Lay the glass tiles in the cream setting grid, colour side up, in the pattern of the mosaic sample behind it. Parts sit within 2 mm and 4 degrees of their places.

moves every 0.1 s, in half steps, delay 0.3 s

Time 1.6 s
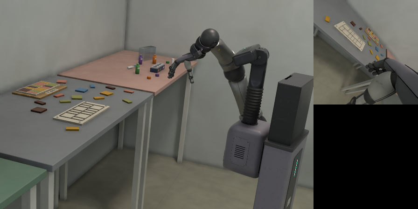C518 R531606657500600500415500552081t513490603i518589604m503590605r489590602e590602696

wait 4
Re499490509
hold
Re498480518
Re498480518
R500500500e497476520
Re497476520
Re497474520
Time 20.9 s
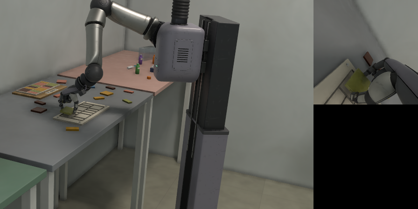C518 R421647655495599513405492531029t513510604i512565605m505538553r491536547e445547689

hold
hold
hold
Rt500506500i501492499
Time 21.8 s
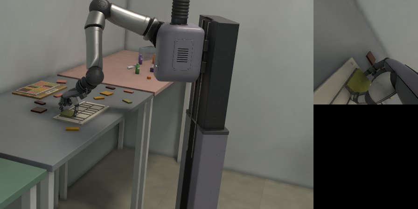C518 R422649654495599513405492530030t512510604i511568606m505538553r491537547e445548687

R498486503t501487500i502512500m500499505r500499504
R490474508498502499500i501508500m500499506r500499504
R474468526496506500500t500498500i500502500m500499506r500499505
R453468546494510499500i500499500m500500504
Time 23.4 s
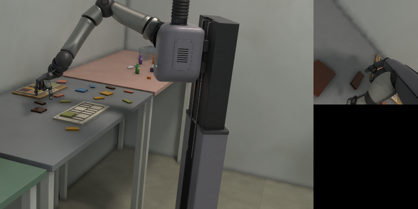C518 R387646688500600502412499547045t512500604i512579606m505536562r492534555e447548713

R500504500
hold
hold
hold
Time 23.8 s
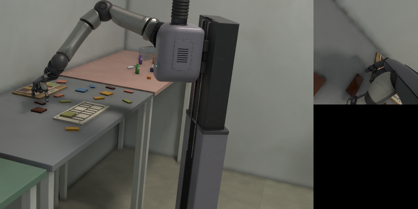C518 R383650691500600500413500550045t512500604i512579606m505536562r492534555e445553714

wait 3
R502496497
hold
hold
R504508498t500505500i500497500
R506518499499502502500
R506522499t500505500i500497500
R503518499t500504500i500497500
R501510498500500500500t500504500i500497500
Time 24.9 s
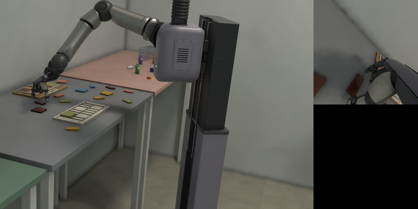C518 R383650691500600500413500550044t512501604i512578606m505536562r492534555e445553713

R501504498t500504500i500497500
Rt500503500i500497500
R503500499t500503500i500497500
Rt500504500i500497500
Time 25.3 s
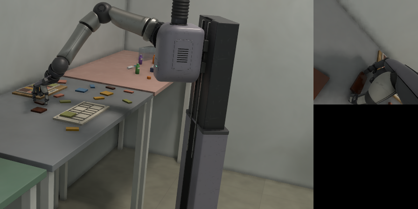C518 R383653691500600500414500550036t512507604i512574606m505536562r492534555e445555713

Rt500504500i500497500
Rt500504500i500497500
Rt500499500i500501500
Rt500503500i500496500
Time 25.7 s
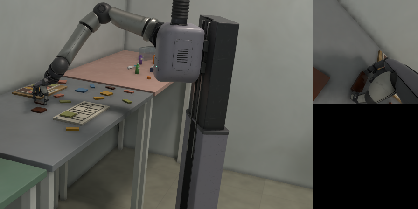C518 R383653691500600500414500550030t512511604i512571606m505536562r492534555e445555713

R504496498t501508499i501491499m500500498r500500498
R505478496t501513498i501487499m500500497
R512458491503498499500r500500497
R530444478506494499500t501514498i501487499m500500497
R553446464510490499500r500500498
R576458446512488500500m500500497r500500498
R594472435512488500500i501486498r500500498
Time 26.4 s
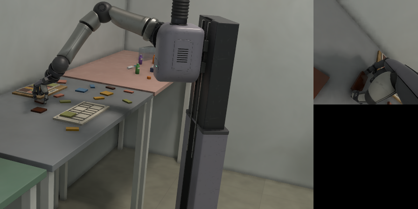C518 R384651691500600500414500550027t513513604i513569605m505536560r492534553e445553713

R606486427512488500500
R610492424513488498500m500500498r500500498e499480455
R613498424513488498500
R610500424514488499500
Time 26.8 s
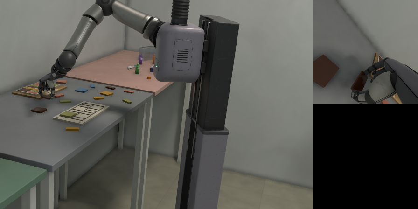C518 R394644684500600505411498545027t513514604i513569605m505536556r492534551e447545711

R602502429512488500500m500501498r500501498
R589504440512488500500
R565506455512490500500
R543508472510492499500
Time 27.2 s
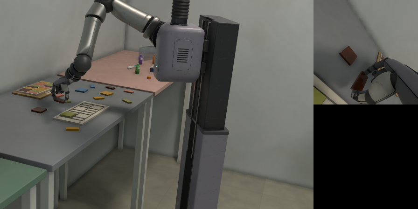C518 R411643672500599512408495539027t513513604i513569605m505536554r492534549e447542703

R521506485507494500500r499501499
hold
R504500498
hold
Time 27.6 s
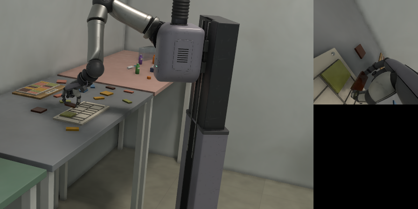C518 R423644664498598519406492533027t513513604i513569605m505537553r492535547e446543694

hold
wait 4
R503512499
R506526499500498500500
R506532499
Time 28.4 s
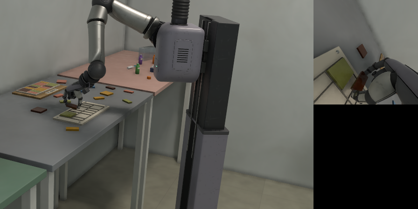C518 R424645663498598520405492531027t513513604i513569605m505537553r491536546e446543692

R504528498
R506516494
R507506493
R507500493
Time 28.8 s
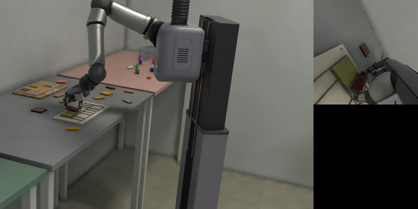C518 R425648663498598520405492530027t513513604i513569605m505537553r491536546e445545691

hold
hold
hold
R504500498498500499500t500506499i501493500
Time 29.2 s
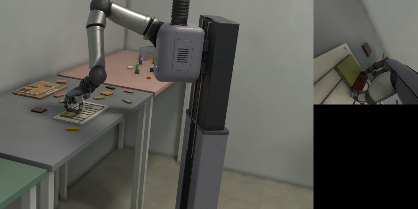C518 R425650663498598520405492530027t513514604i512569605m505537553r491536546e445547690

R505500496t500499500i500499500
Rt500498500i500501500
R504498498499500497500t500497500i500502500
Rt500496500i500502500
R501496498t500490500i500506500m500499502r500499502
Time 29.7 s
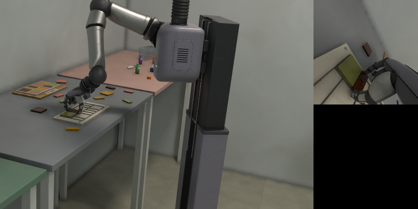C518 R425650662499598520405493531029t512513604i512572605m505537553r491536546e445547690

R499484502500504500500t501489500i501509500m500500505r501498505
R497472505499510502500i501506500m500499507r501498507
R492464516498524503500i501500500m500500505
R487466529498536503500t500498500i500497500m500500504r500500504
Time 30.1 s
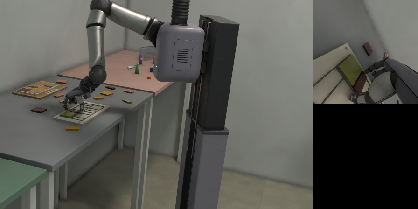C518 R426650662500598519405494530038t512506605i512577605m505537554r491535548e445547690

R480474544495546504500m500500503
R475484555495550504500
R471490562497550505500r500500501
R469494566497550505500
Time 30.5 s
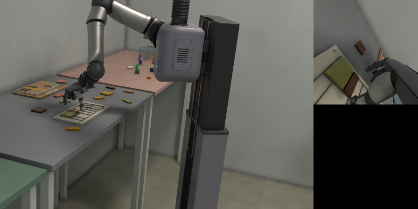C518 R424645665501598518410493543045t513500604i513579605m505536561r492534554e446544692

R469496566497550505500
R469498566497550505500e498514546
R471500567497550505500e499516544
R472500565497550505500
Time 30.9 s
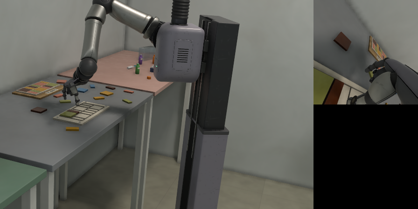C518 R419643675503599515425492566045t513500604i513578605m505536562r492534555e446544698

R472498565497550505500
R470498564497550505500
R470498564497550505500
R469500566497550505500
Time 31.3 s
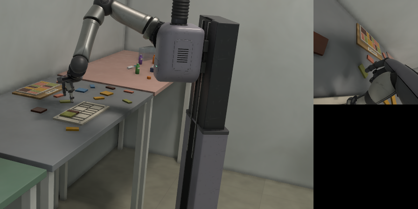C518 R415643685504599512447492584045t513500604i513578605m505536562r492534555e446546705

R469498566497550505500
R472498565497550505500
R472498565497550505500
R472498565497550505500
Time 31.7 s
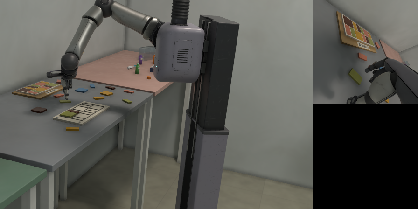C518 R410644696505600509472493596045t513500604i513578605m505536562r492534555e446548711

R470498564497550505500
R470498564497550505500
R470500564497548505500
R473502563497548505500
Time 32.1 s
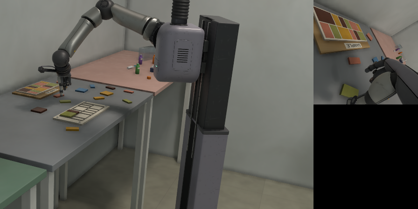C518 R405644706504600505500495600045t513500604i513578605m505536562r492534555e446551715

R473510559497548505500
R479518550497550505500
R484528537497546505500
R491532523497540505500
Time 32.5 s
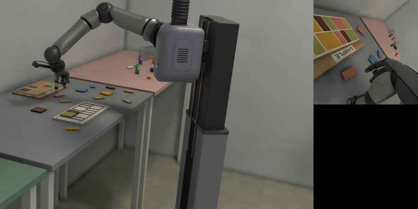C518 R400644717503600502527497596045t513500604i513578605m505536562r492534555e446555719

R495526511498526503500
hold
hold
hold
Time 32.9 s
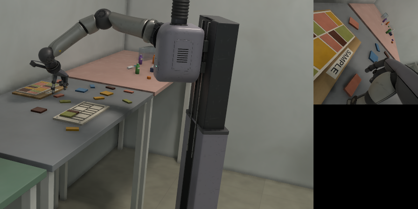C518 R397648723501600500550500586045t513500604i513578605m505536562r492534555e445562719

hold
R502508497t500504500i500496500
R503518495502498501500t500505500i500495500
R503520495t500505500i500495500
R502514497t500504500i500495500
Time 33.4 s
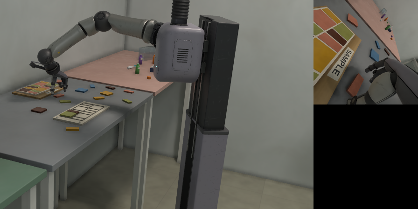C518 R397650723500600500553500585045t513500604i513578605m505536562r492534555e445564718

R501508498t500504500i500495500
R501504498t500504500i500495500
Rt500504500i500495500
Rt500504500i500495500
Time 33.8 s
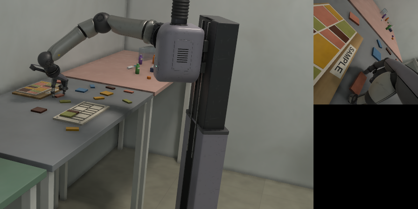C518 R397653723500600500553500585036t513506604i513571605m505536562r492534555e444566717

R503500499t500504500i500495500
Rt500502500i500497500
Rt500507499i500493499m500500499r500500499
Rt501512499i501488499m500500497r500500497
Rt501513499i501487498
R502496497t501514499i502486498m500500497
R502478497500496500500m500500497r500500498
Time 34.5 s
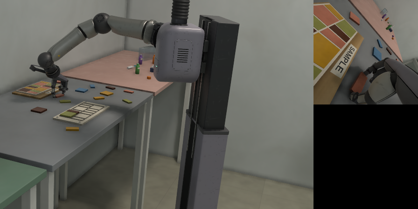C518 R397653723500600500553500585030t513510604i513567605m505536562r492534555e444566717

R504458493500490500500i501486498r500500498
R509444485503476499500m500500497r500500498
R517446473504464498500
R523458458505456496500m500500498r500500498
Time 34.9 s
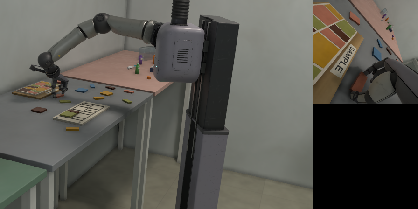C518 R397653723500600500552500585028t513511605i513566605m505536558r492534552e444566717

R529472450505452496500m500500498
R532484444503452495500
R533492443503450495500t500514498m500501498r500501498
R532496440504450493500
